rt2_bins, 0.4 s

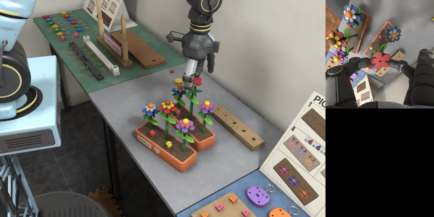R 604 71 219, -2 -1 -100, 60 80 -1, 43, tips 0 -36 158, 30 111 168, 0 31 160, -30 101 173. Camera 276 -736 794, 21 75 -63, 97 -25 2

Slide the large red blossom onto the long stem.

0 128 127 122 128 128 128 207 128 128 128 128 128 128 128 128 128 128 128 128
